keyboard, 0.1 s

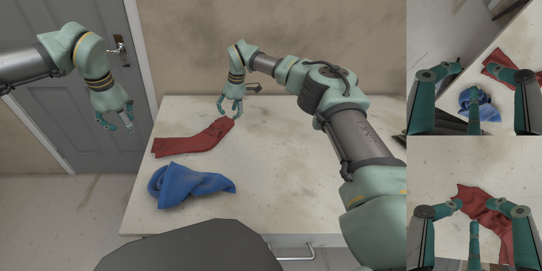R 118 419 611, 0 99 11, -52 9 -85, 46, tips 0 -31 146, 27 16 147, -27 16 147. L -249 341 426, 0 98 17, 27 -17 95, 50, tips 0 33 147, 29 -17 147, -28 -17 146. Base. Head -15 42. Camera 1271, 0 67 74, 100 0 0

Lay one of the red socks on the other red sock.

R> a3 f6 w1 e1
